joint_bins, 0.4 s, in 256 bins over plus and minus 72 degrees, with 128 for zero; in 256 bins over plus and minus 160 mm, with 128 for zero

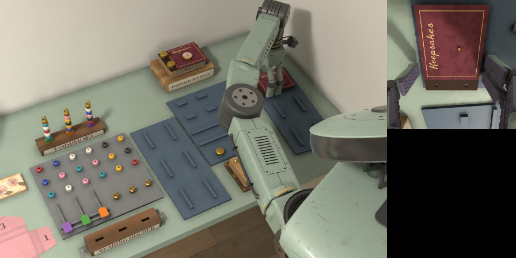R joints 24 97 95 49 81 90 45, 681 -510 24, 0 0 -100, -89 46 0, 95. Torso joints 618. Base. Camera -27 693 1328, 42 -52 -74, -76 -64 2

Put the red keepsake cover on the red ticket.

128 128 128 128 128 128 128 167 128 128 128 128
